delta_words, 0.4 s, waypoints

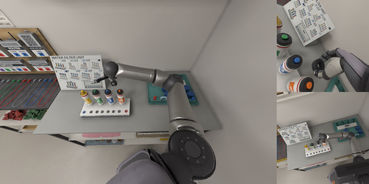R -165 441 431, 0 100 0, -31 0 95, 34, tips 12 15 104, 20 61 105, 5 63 105, -8 36 47. Base. Head -31 52. Camera 675, 0 78 62, 100 0 0

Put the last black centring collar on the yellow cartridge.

R left 112 up 21 near 22 ccw 17 tipleft 1 close 15t501511498i499495499m500494499r500499500 B500500500 E499500
